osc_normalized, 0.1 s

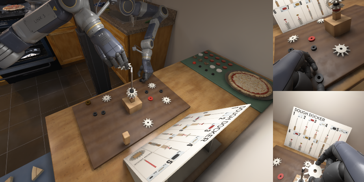R 521 -45 316, 0 38 -93, 100 0 0, 18, tips 16 21 125, 15 65 127, 7 44 66, -10 42 60, -22 41 54. L 361 156 28, -6 -40 -91, -99 14 0, 20, tips 17 -22 106, 17 -71 108, 6 -44 74, -9 -40 66, -22 -39 60. Base. Camera 878 -225 584, -57 39 -72, 55 84 2

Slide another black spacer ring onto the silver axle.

[0.002, 0.044, -0.002, 0.000, 0.000, 0.000, 0.93, 0.000, 0.000, 0.000, 0.000, 0.000, 0.000, 0.000, 0.000, 0.000, 0.000, 0.000, 0.000, 0.000, 0.000, 0.000, 0.001, -0.001, -0.013, 0.000, 0.000, 0.000, 0.58, 0.000, 0.000, 0.000, 0.000, 0.000, 0.000, 0.000, 0.000, 0.000, 0.000, 0.000, 0.000, 0.000, 0.000, 0.000, 0.000, 0.000, 0.000]
